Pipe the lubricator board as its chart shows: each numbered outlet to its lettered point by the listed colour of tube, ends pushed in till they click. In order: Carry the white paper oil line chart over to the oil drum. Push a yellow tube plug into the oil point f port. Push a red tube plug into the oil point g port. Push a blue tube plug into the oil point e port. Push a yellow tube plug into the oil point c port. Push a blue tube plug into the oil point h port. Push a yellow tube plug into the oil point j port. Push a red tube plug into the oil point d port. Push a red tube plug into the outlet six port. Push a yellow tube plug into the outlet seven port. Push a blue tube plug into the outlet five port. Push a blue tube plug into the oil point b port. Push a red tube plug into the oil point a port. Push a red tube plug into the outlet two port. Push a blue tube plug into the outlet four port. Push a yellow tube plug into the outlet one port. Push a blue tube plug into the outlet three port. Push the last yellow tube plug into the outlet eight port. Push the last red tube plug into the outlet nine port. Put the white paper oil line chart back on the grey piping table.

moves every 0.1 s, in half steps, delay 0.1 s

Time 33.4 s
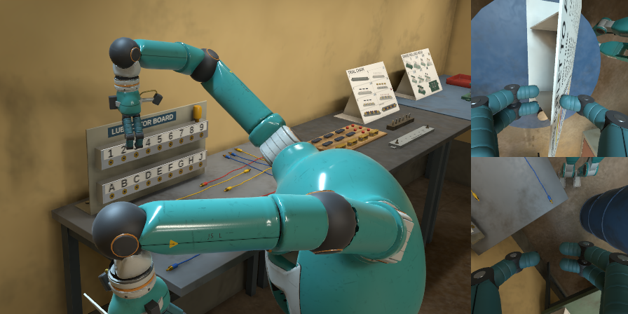C521 R443623571505600502535500406024t500479630i512520631m488520631e485583628 L479642404513598512571482568024t500521629i512480630m488480630e538597428

L485460484t500501500
L486462487m500499500
L491464500499510502500
L498468510499518502500
L501466512499522502500e486484527
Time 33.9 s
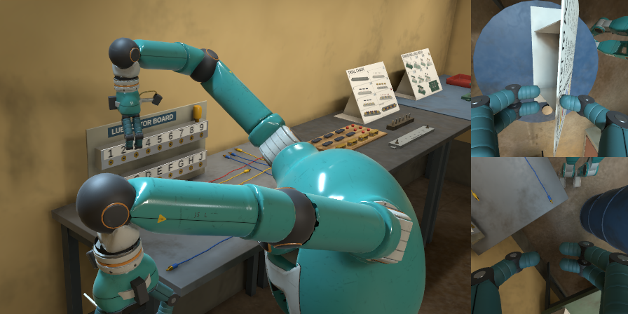C521 R443623571505600502535500406024t500479630i512520631m488520631e485583628 L477633403513598512574483565024t500521629i512480630m488480630e527600436

L501470512499522502500e485482528
L503468519500532504500e515452516
L507470527502542505500e550434501
L516478533502548505500e560438488
L515480540502554505500e557456482
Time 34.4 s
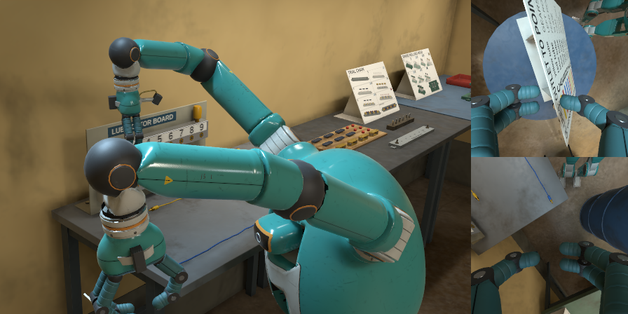C521 R443623572505600502535500406024t500479630i512520631m488520631e485583628 L478625408513599508591485539024t500522629i512480630m488480630e530590440

L515474544504560506500e556470477
L514482546504560506500e545484474
L515478544504558506500
L517478545505558504500
L517484545505558502500
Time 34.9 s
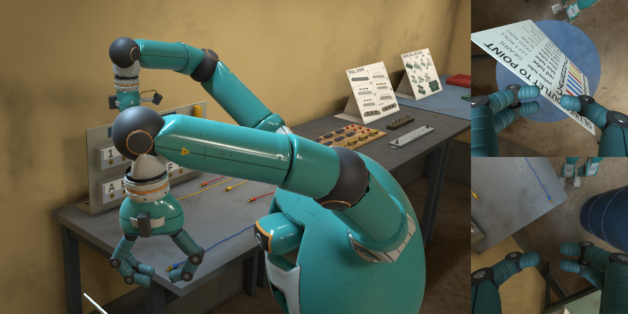C521 R444623571505600502535500406024t500479630i512520631m488520631e485583628 L482619422510599503597491478024t500522629i512480630m488480630e546581435

L515486544507558503500e524488495
L514488546507560503500e524484500
L515490544508558501500e518490499
L516490547508558501500e517494497
L515498544508558501500e511498494
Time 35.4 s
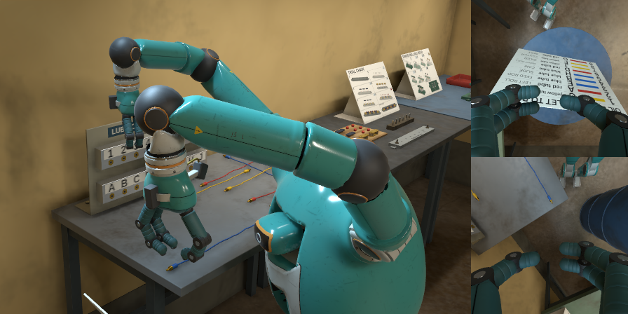C521 R444623572505600502535500406024t500479630i512520631m488520631e485583628 L486616433509599504575495434024t500522629i512480630m488480630e552578434

L515506544508558501500e517500492
L514530542507556499500e510508487
L513536534505544498500
L506522516503522497500
L500506504503506499500
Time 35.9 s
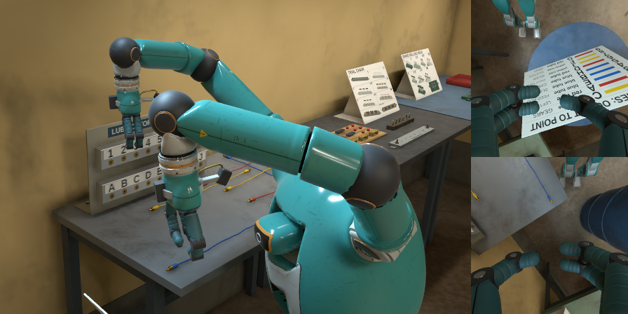C521 R444623571505600502535500406024t500479630i512520631m488520631e485583628 L490621443511599504535499406024t500522629i512480630m488480630e555580431

hold
hold
B500499499
B501498493
B502495484
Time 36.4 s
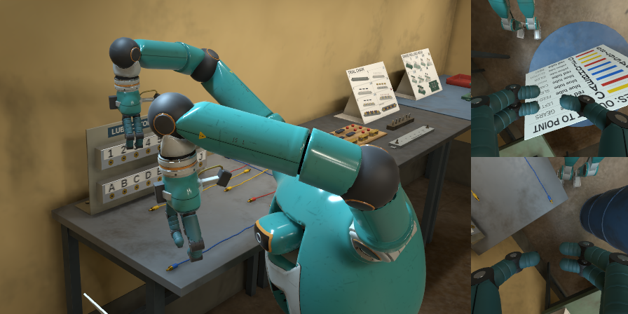C521 R444623573505600502534500406024t500479630i512520631m488520631e485583629 L489621444511599504534500406024t500522629i512480630m488480630e554580431

B504492475
B505488467
B506485458
B507483450
L501500503 B508481443
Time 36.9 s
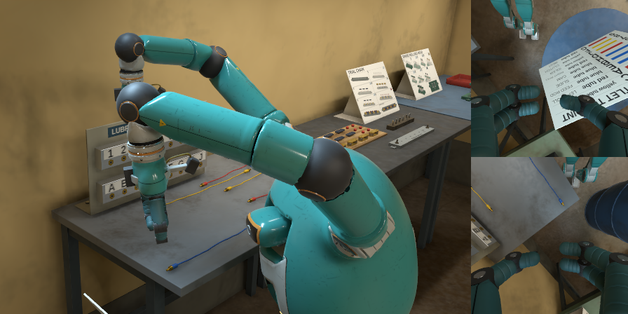C521 R443623592505600501523500403024t500479630i512520631m488520631e490583641 L473621459512599503523500403024t500522629i512480630m488480630e539580438

B508478437
B509477433
B510475427
B510473423
B510473421
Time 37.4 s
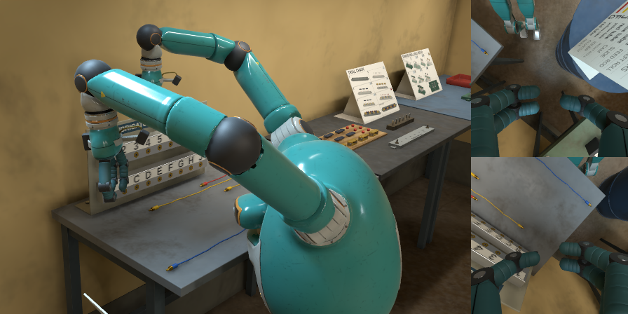C521 R451623633505600500497500400024t500479630i512520631m488520631e508583668 L446621498512599500497500400024t500522629i512480630m488480630e506580459

B510473420
B510472421
B510472421
L500500502 B510473423
B509474425
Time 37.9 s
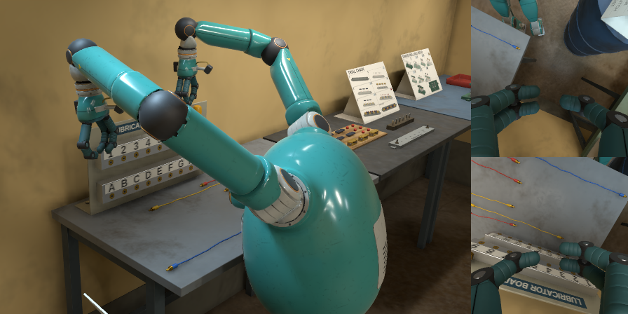C521 R477623683505600498464500407024t500479630i512520631m488520631e545583698 L427621556512599496464500407024t500522629i512480630m488480630e468580503

B509476429
B509478434
B508480440
B507482446
B506484454
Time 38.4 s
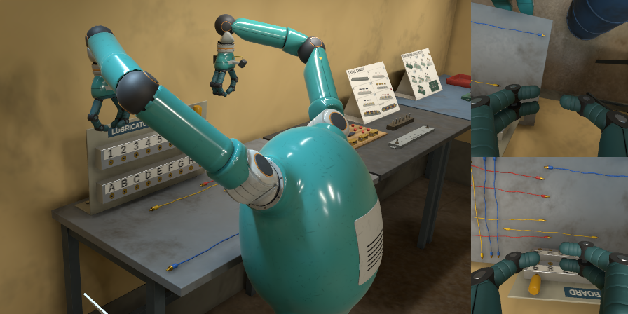C521 R505623711504600497443500418024t500479630i512520631m488520631e575583709 L426621600510599493443500418024t500522629i512480630m488480630e453580540

B506486461
B505490470
B503493479
B501496489
hold
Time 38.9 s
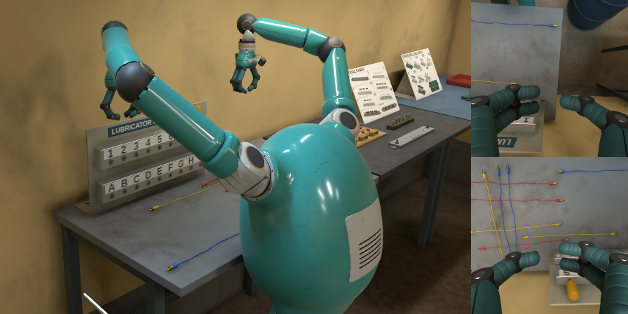C521 R519623721504600497435500424024t500479630i512520631m488520631e588583712 L429621619509599492435500424024t500522629i512480630m488480630e450580555

hold
hold
hold
hold
hold
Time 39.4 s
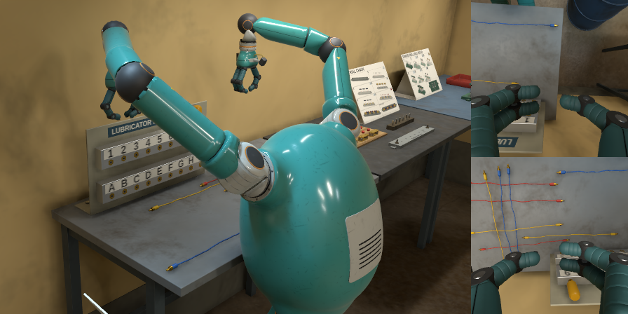C521 R519623721504600497435500424024t500479630i512520631m488520631e588583712 L429621619509599492435500424024t500522629i512480630m488480630e450580556

hold
hold
R472530479504482502500
R443562458505464504500
R430572450506458505500
R433570450505458506500e456508501
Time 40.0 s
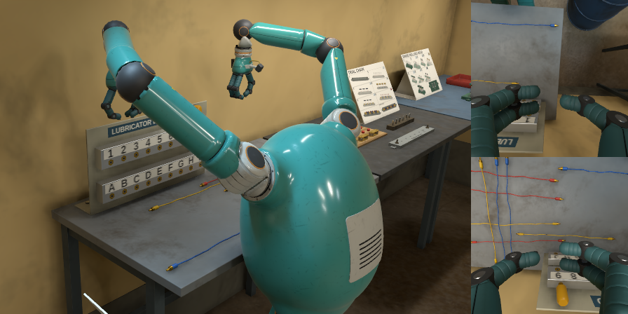C521 R511632715503600500448502414024t500479630i512520631m488520631e582585713 L429621619509599492435500424024t500522629i512480630m488480630e450580556

R434572449505456506500e449506498
R433572450503456508500
R433568450504458509500
R434574452504458509500
R434570452502458509500e442524496
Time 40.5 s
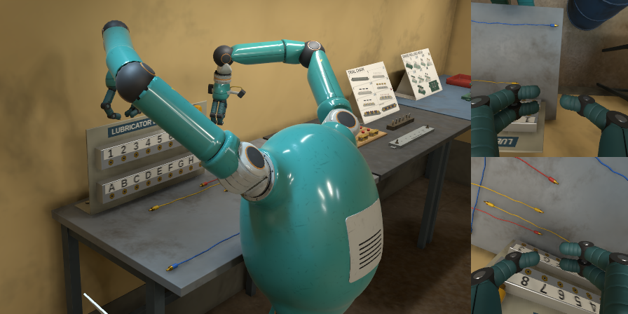C521 R494650703496600505483504402024t500479630i512520631m488520631e569588713 L429621619509599492435500424024t500522629i512480630m488480630e450580556

R434570452502458509500e436526491
R434570452502458509500e438532491
R431570452500458510500e438540491
R432574453500458510500e437546490
R432572453500458510500e440548487
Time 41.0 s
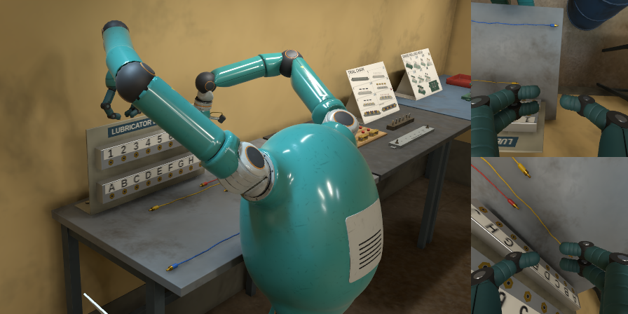C521 R475669690487599503523506403024t500479630i512520631m488520631e552597711 L429621619509599492435500424024t500522629i512480630m488480630e450580556

R434570452498458511500e441552484
R434570452498458511500e444556482
R432572453497460510500e443562478
R434576455497460510500e444570472
R443580460499464508500e451572472
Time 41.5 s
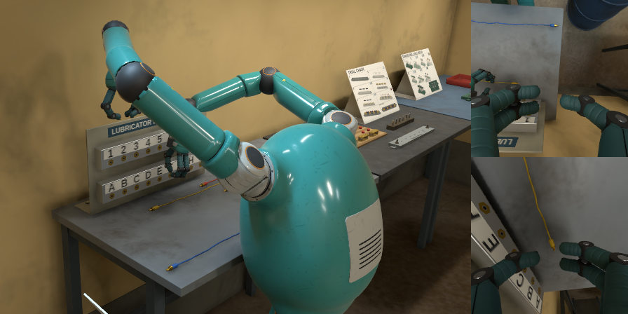C521 R456689676479598495558508419024t500479630i512520631m488520631e535612706 L429621619509599492435500424024t500522629i512480630m488480630e450580556

R453578468498470507500e460568473
R473554480498484504500
R489516496500496503500
R498498501
hold
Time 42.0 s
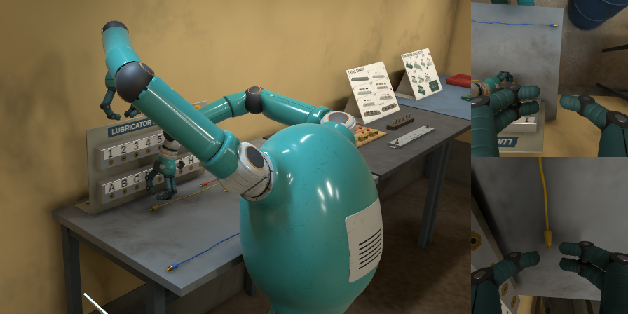C521 R445704669477597488574510433024t500479630i512520631m488520631e526625700 L429621619509599492435500424024t500522629i512480630m488480630e450580556

R501502502500500500500
hold
R496514505496500495500
R488540511490502487500
R488552511489502488500
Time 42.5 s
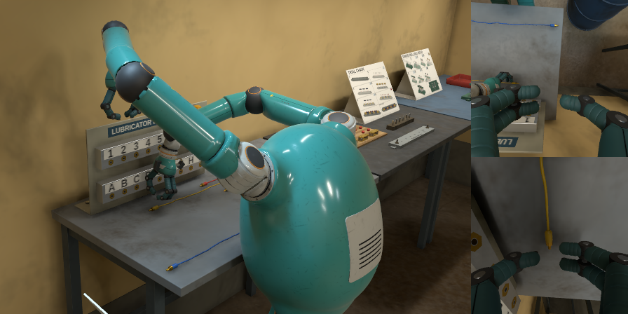C521 R445707670479597486574506433024t500479630i512520631m488520631e525630699 L429621619509599492435500424024t500522629i512480630m488480630e450580556

R494544505494500495500
R498528501
R500520500500500500500
R500514500
hold
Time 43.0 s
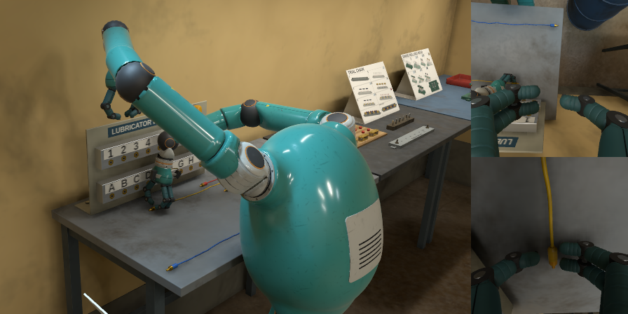C521 R444716671484597482574500432024t500479630i512520631m488520631e523637697 L429621619509599492435500424024t500522629i512480630m488480630e450580556

R500502500
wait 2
R500504500
R500506500
hold
R498506501
hold
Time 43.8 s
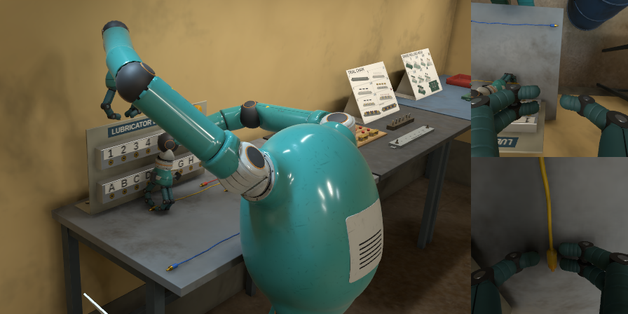C521 R444717671484597482574500432024t500479630i512520629m488520631e523638697 L429621619509599492435500424024t500522629i512480630m488480630e450580556

Ri500501502
Rt500504500i500497502m500495500
Rt500505500
Ri500496502m500494500
Rt500503500i500496502m500494500
R498504501t500503500m500494500
Rt500503500i500496502m500494500
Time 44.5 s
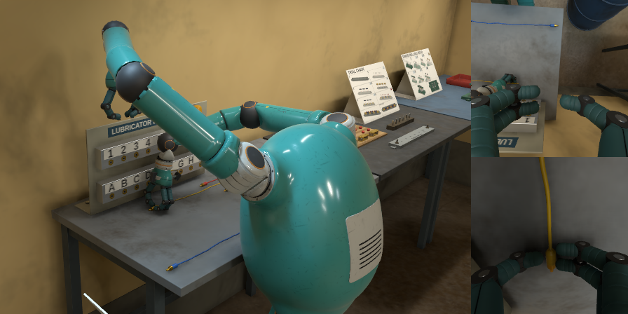C521 R444717671484597482574500432013t500484630i512515629m488514631e523638696 L429621619509599492435500424024t500522629i512480630m488480630e450580556

Rt500504499i500496501m500494499
Rt500499499i500496501m500500499
Ri500499501
Rt500507495i500496498m500493496
Rt500515491i500491495m500487493
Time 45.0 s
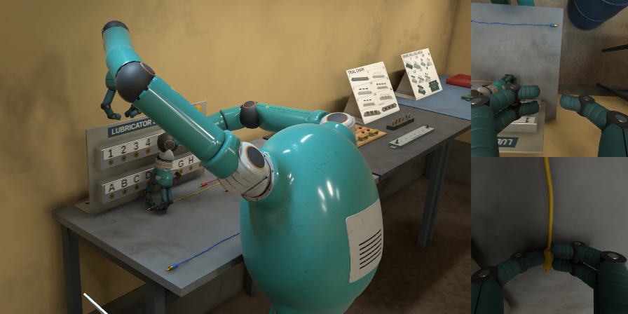C521 R444717671484597482574500432009t500485629i512510629m488510631e523638696 L429621619509599492435500424024t500522629i512480630m488480630e450580556

Rt500520487i500486492m500483490
R500504500t500519487
hold
Rt500519487m500482489
hold
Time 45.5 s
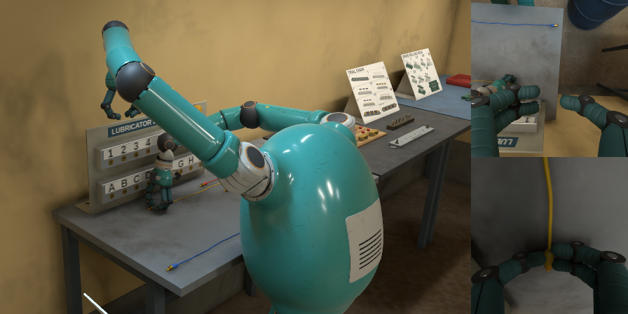C521 R444717671484597482574500432006t500487629i512510629m488510631e523638696 L429621619509599492435500424024t500522629i512480630m488480630e450580556

hold
hold
R508482497500504500500e504476509
R516458498500510500500
R524444509500530500500
R533450520500548500500t500516489i500487493m500483491
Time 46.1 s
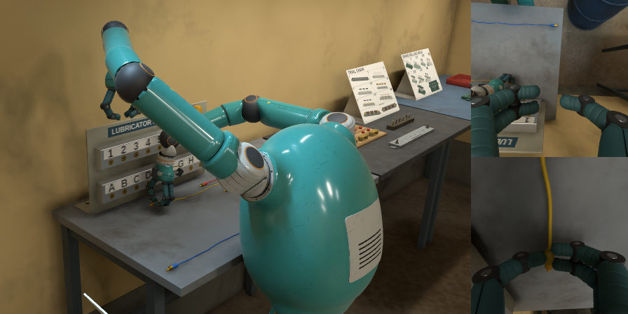C521 R447709671482597485566500425006t500488630i512510630m488510631e526630701 L429621619509599492435500424024t500522629i512480630m488480630e450580556

R535466526498556501500t500515490i500488494m500484492
R531480532498558501500t500517488i500487492m500483490e530452523
R530486533499558498500t500519486i500485491m500481488e524456512
R530486533499558498500t500520485i500485490m500480487e522460509
R530486533499558498500
